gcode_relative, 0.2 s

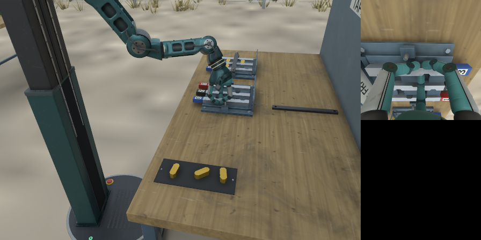R 565 32 35, 0 7 -100, -76 65 4, 18, tips 0 -11 147, 10 6 148, -26 15 153. Base. Camera 466 -1010 651, -6 82 -56, 100 4 -4

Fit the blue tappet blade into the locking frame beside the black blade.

G91 G1 X0.0 Y0.0 Z0.0 A-0.6 B0.2 C0.0 S24.5
M100 (thumb) 0.0 -22.1 8.1
M100 (index) 26.0 15.0 13.0
M100 (middle) -26.0 15.0 14.9
